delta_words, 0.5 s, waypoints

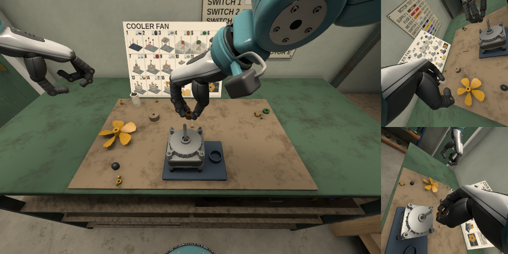R -3 209 233, -3 100 2, -82 -4 57, 9, tips 15 33 124, 24 57 125, 6 58 125. L -284 197 299, 0 100 0, -71 0 -70, 13, tips 17 -27 106, 17 -67 107, 6 -43 75. Base. Head 0 48. Camera 399, 0 74 67, 100 0 0

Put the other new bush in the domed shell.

R left 8 up 9 near 21 tipaway 0 close 9t501509497i499494498m500496499 L right 0 open 1t500500500i500500500m500500500 B500500500
